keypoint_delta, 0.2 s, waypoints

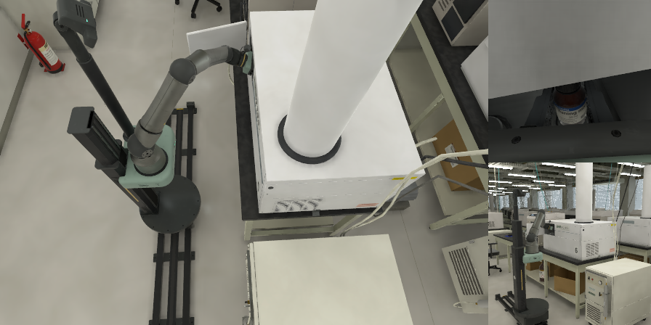R 138 1125 1067, 93 36 -8, -8 0 -100, 34. Base. Camera 2174, 2 90 44, 100 -2 0

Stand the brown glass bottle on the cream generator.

R476500501499500491501500511 B500500500
